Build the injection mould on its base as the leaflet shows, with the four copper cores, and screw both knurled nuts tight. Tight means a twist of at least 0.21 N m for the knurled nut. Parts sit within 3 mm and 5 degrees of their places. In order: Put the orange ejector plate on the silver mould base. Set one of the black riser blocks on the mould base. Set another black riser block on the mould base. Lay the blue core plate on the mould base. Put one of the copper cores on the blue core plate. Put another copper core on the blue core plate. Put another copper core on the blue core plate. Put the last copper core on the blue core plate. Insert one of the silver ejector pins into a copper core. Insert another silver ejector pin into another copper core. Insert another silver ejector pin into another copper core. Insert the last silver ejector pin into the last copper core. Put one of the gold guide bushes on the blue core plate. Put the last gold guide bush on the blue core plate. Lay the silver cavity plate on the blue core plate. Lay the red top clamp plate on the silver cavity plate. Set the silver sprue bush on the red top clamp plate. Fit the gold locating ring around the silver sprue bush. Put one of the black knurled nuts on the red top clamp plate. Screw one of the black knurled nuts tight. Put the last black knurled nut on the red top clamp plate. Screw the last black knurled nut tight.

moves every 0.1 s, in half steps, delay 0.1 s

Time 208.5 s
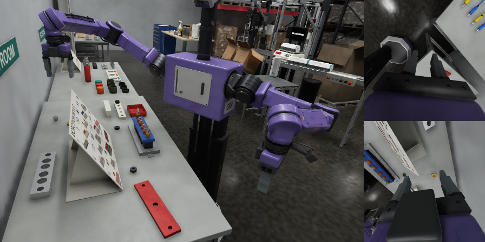C526 R377574479501600500402501482076e407533550 L575614383500600500445500417035e635577441

B553503557
B541502544
L501498504 B527501529
R500496510 L499496506
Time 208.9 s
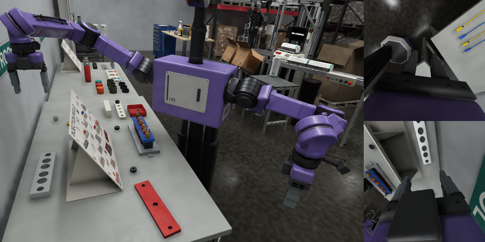C526 R377574438501600501406501467076e397533517 L588614373500600501458501409035e637577440

R501496514 L498494507
hold
R499498508
hold
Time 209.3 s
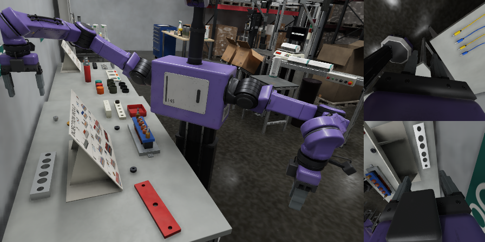C526 R378573438500600500406500466076e397533517 L589613374500600500459500409035e637576440

hold
R500500497
hold
hold
